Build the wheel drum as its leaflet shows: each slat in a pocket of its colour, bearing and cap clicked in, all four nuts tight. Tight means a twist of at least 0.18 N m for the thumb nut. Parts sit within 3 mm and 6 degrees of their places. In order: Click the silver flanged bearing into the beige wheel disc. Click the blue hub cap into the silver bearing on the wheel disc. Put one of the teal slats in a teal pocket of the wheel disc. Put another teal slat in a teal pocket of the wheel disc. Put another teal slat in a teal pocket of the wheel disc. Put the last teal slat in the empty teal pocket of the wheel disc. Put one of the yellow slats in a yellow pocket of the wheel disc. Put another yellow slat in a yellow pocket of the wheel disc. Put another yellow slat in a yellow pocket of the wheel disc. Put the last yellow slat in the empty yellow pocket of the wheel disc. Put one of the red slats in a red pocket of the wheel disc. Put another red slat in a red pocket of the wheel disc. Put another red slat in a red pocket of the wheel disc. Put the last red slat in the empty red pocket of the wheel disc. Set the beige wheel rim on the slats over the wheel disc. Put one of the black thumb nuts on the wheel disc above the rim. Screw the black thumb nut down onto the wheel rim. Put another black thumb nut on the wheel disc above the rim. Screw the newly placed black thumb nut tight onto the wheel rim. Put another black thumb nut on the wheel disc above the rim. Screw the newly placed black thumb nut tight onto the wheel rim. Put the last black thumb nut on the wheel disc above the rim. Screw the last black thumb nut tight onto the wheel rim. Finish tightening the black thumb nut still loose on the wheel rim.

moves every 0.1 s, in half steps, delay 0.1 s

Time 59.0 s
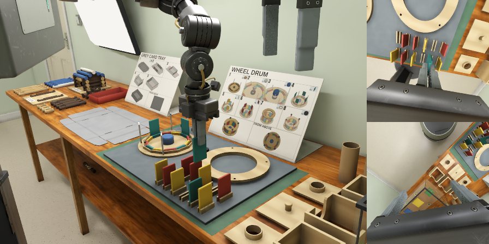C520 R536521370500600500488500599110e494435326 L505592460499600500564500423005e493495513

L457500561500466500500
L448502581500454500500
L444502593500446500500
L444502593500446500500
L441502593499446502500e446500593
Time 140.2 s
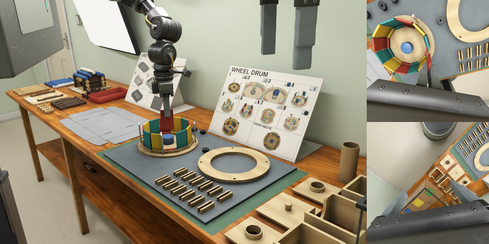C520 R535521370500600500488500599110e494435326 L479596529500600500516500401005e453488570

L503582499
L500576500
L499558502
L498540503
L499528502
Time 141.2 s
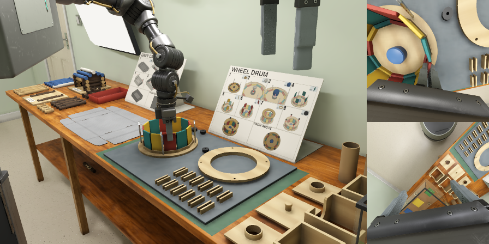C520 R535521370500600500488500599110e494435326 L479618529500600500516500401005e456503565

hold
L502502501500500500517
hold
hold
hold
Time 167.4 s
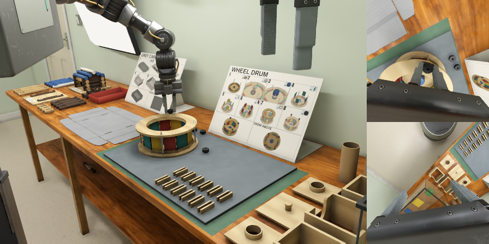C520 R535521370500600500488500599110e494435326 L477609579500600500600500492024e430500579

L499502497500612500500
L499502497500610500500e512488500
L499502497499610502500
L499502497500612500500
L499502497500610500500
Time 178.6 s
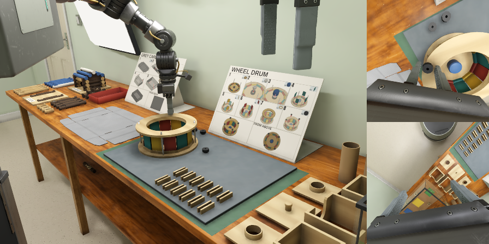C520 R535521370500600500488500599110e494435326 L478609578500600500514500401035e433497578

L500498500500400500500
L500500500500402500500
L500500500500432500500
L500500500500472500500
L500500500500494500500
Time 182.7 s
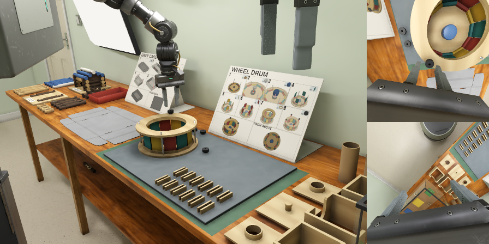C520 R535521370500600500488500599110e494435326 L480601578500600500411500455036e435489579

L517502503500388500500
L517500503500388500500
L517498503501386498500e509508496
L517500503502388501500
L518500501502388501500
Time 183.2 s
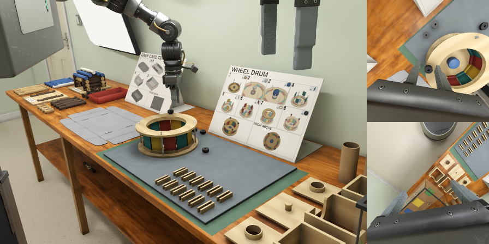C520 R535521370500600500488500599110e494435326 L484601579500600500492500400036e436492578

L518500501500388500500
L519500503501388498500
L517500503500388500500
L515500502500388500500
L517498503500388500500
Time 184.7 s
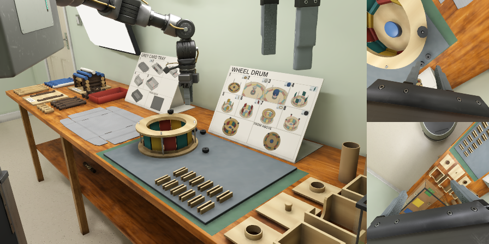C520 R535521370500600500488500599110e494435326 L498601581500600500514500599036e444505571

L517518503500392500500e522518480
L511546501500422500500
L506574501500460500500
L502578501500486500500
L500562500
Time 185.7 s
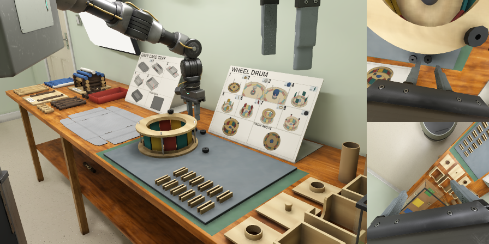C520 R535521370500600500488500599110e494435326 L501619581500600500440500580036e454518559

L500512500500486500500
L501522498502476501500
L500528500502468501500
L499532497500464500500
L497532498500464500500e532524454
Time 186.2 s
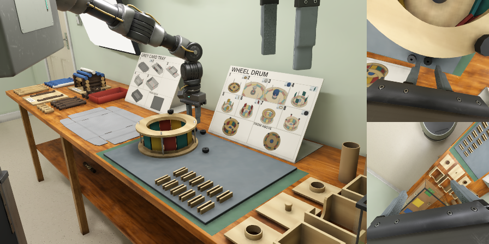C520 R535521370500600500488500599110e494435326 L502623581500600500428500569036e458521555

L499532497500474500500e536524447
L505524503501486498500e521516466
L503516502501494498500e504508489
L498512499e498508495
Le501506494
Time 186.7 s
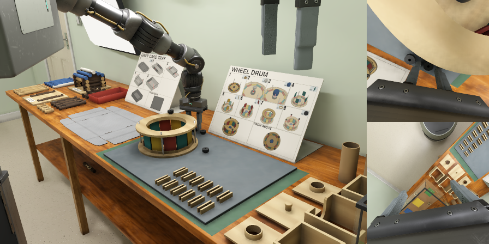C520 R535521370500600500488500599110e494435326 L502630581500600500415500553036e463526545

hold
hold
L500500500500500500464
hold
hold
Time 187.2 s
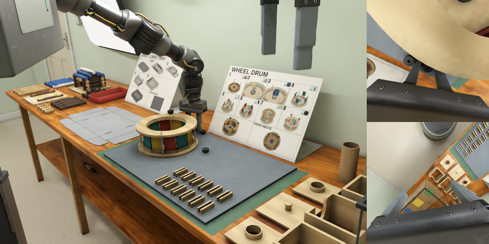C520 R535521370500600500488500599110e494435326 L501631581500600500415500553036e464527545

hold
hold
L498490499e489484528
L498470499e470464563
L501438503e454442587
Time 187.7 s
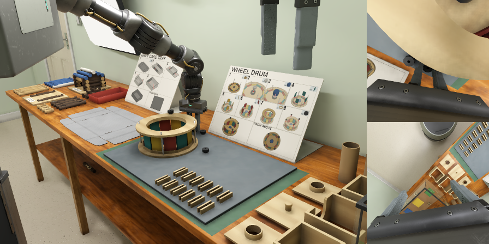C520 R535521370500600500488500599110e494435326 L501630581500600500415500553024e463526546

L499408502e449428593
L497392498
L496388491
L486408467499506502500
L468440434499514502500
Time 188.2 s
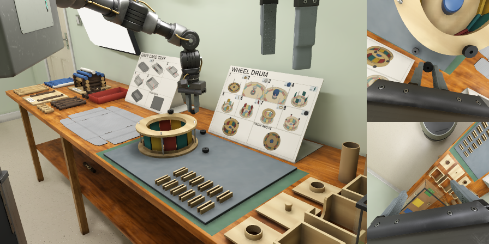C520 R535521370500600500488500599110e494435326 L501608581501600500415501553024e449508568

L454472410499518502500
L448490400499520502500
L445500397497522501500e477494512
L447502398497522501500e487496507
L446504395499522502500e495504502
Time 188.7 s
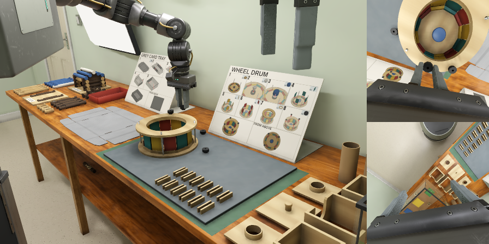C520 R535521370500600500488500599110e494435326 L490599560501600501425500566024e438503575

L446504395499522502500
L447502397499522502500
L448502400497520501500
L456502414497518501500
L469500437499512502500
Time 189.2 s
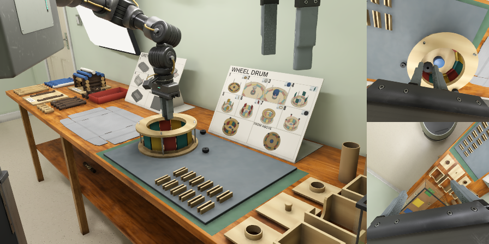C520 R535521370500600500488500599110e494435326 L477599533501600501439500579024e438506574

L482500463499508502500
L492500486
hold
hold
L500500500
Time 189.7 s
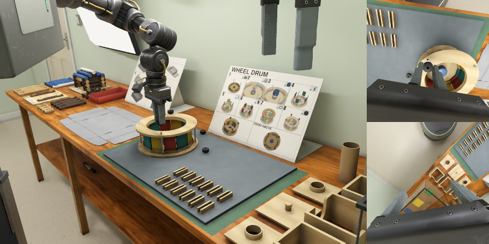C520 R535521370500600500488500599110e494435326 L472599524500600500444500583024e441509572

hold
L501502498
L501512498
L498524499
L498528499
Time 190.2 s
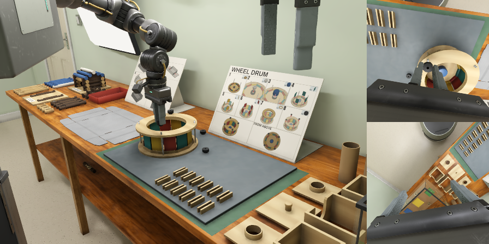C520 R535521370500600500488500599110e494435326 L472600524500600500444500583024e441510571

L500526500
L500520500
L500516500
L500514500
L500512500
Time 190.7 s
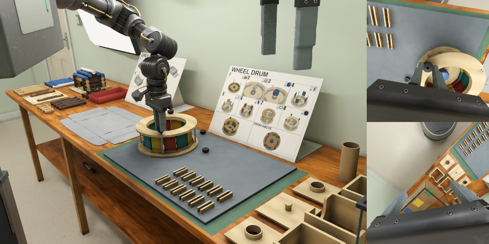C520 R535521370500600500488500599110e494435326 L472606524500600500444500583024e441513570

hold
hold
hold
L500506500500544500500e505496498
L500506500500588500500
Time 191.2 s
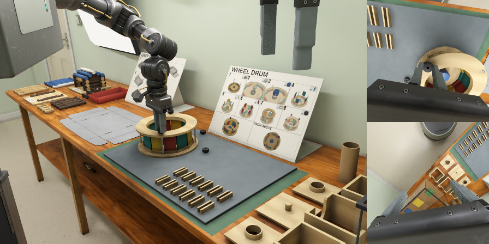C520 R535521370500600500488500599110e494435326 L472607524500600500444500583024e441513570

L500506500500608500500
L500506500500608500500
L500506500500610500500e507492499
L500506500500610500500
L500506500500610500500
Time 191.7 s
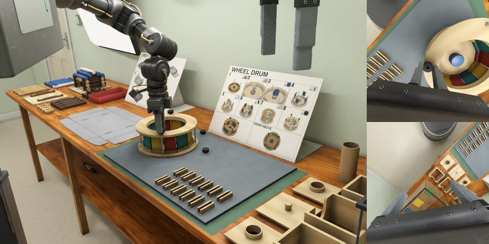C520 R535521370500600500488500599110e494435326 L472607524500600500529500596024e442511570

L498506499500610500500
L498506499500610500500
L498506499500610500500e510492499
L498506499500610500500
L498506499500610500500
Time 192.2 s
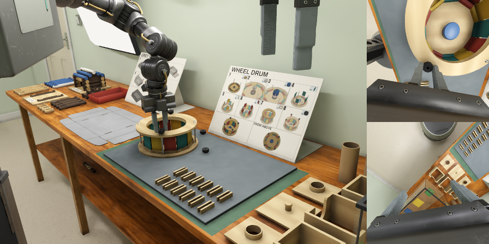C520 R535521370500600500488500599110e494435326 L472607524500600500596500528024e444509570

L498506499500610500500
L498506499499608502500
L498506499499610502500e510490499
L498506499500610500500
L498506499500610500500
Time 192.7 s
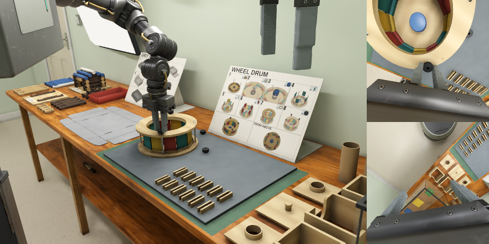C520 R535521370500600500488500599110e494435326 L472607524500600500577500436024e446507570

L498506499499612502500
L498506499499612502500
L498506499499610502500e511492497
L498506499500608500500
L498506499500610500500
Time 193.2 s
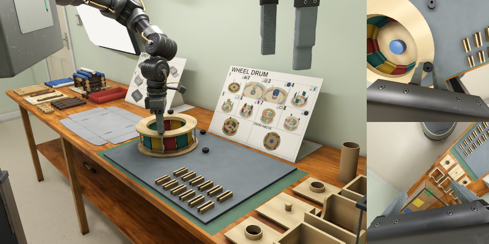C520 R535521370500600500488500599110e494435326 L472607524500600500489500401024e447505570

L498506499499610502500
L498506499499610502500
L498506499500610500500e514488496
L498506499500610500500
L498504499499610502500
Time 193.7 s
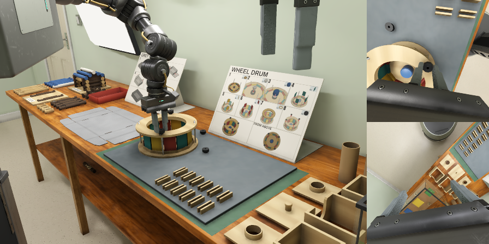C520 R535521370500600500488500599110e494435326 L472607524501600500411501454024e449503569

L498504499499610502500
L498504499500610500500
L498504499500602500510
L500504500502566501500
L500504500502526501500
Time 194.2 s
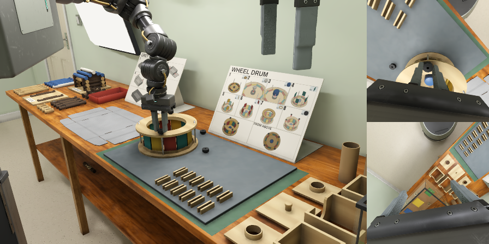C520 R535521370500600500488500599110e494435326 L472607524501600500412501548024e451501569

hold
L498500499500498500500
L498502499500484500500
L498504499500466500500
L500504500500434500500
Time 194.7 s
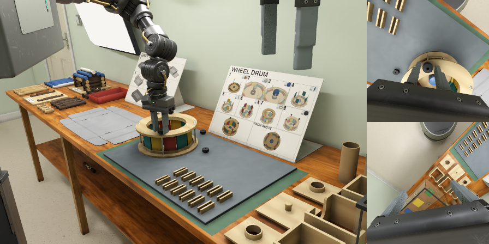C520 R535521370500600500488500599110e494435326 L472608524500600501416500554034e452501568

L500502500498404499500e495504502
L500500500500390500500
L500500500500388500500
L500500500500388500500
L500500500500386500500
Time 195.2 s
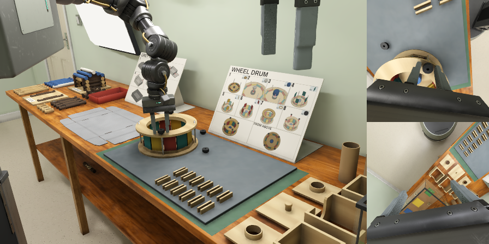C520 R535521370500600500488500599110e494435326 L472609524500600500403500475034e450503569

L500500500500388500500
L500500500500390500500
L500500500500388500500e495504502
L500500500500388500500
L500500500502388501500
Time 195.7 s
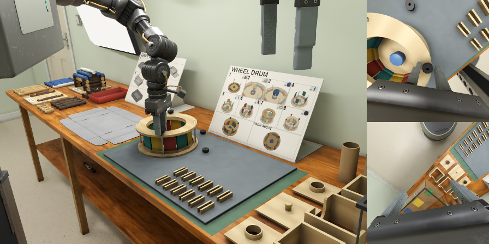C520 R535521370500600500488500599110e494435326 L472609524500600500471499404034e447506570

L498500499502388501500
L500500500501386498500
L500500500501388498500e495506502
L500500500500388500500
L500500500500388500500
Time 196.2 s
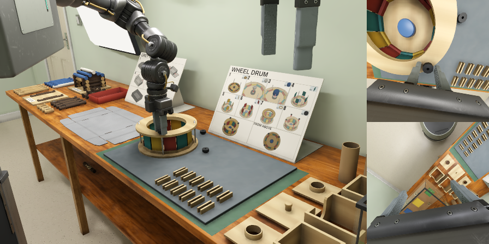C520 R535521370500600500488500599110e494435326 L472609524500600500567500425034e446508570

L500500500500388500500
L500500500500388500500
L500500500500388500500e496504500
L497500501500388500500
L500500500500386500500
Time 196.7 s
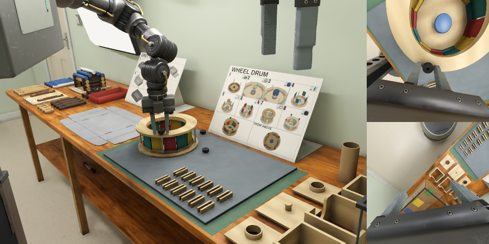C520 R535521370500600500488500599110e494435326 L472609524500600500599500517034e444510570

L500500500500386500500
L500500500500388500500
L500498500500388500500e498504499
L498500499500390500500
L501500498500388500500
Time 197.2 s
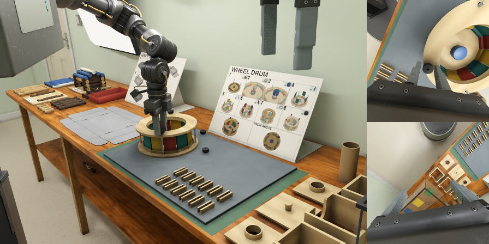C520 R535521370500600500488500599110e494435326 L472609524500600500536500593034e442512570

L500500500500388500500
L500500500500394500500
L498500499500434500500
L500500500500474500500
L500500500
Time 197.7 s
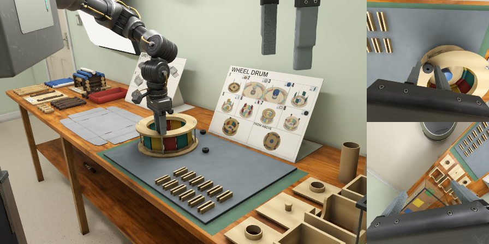C520 R535521370500600500488500599110e494435326 L472609524500600500450500587034e440515570

hold
hold
hold
L502500501500502500466
hold
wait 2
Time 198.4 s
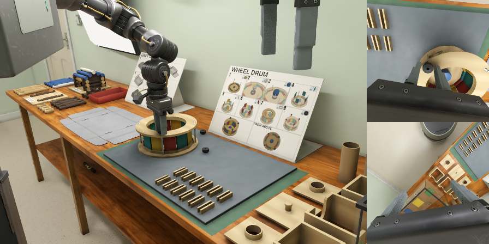C520 R535521370500600500488500599110e494435326 L472609524500600500449500586030e441515570

hold
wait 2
L500500500500512500500e503494502
L500502500500528500500
L500502500500562500500
L500502500500594500500
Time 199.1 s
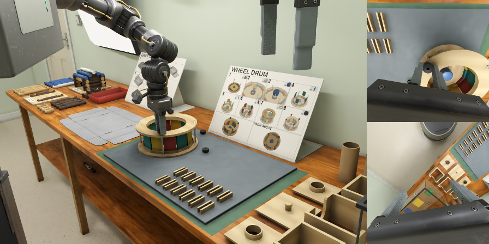C520 R535521370500600500488500599110e494435326 L472609524500600500457500590024e441514570

L500502500500612500500
L500502500500614500500e509488500
L500502500499614502500
L499502502499614502500
L499502502500614500500
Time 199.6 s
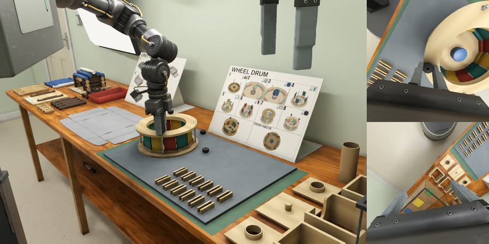C520 R535521370500600500488500599110e494435326 L472609524500600500549500587024e443512570

L501502503500614500500
L501502503500614500500e509488500
L501502503500614500500
L501502503500614500500
L501502503500614500500
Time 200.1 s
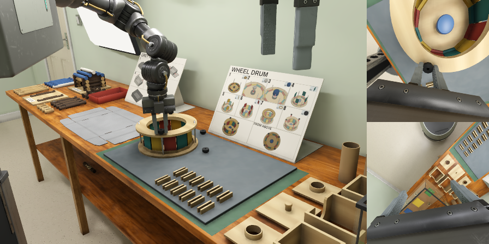C520 R535521370500600500488500599110e494435326 L472609524500600500600500503024e445510570

L503502504500612500500
L503502504500614500500e510488499
L503502502500614500500
L503502502500616500500
L503502502500614500500
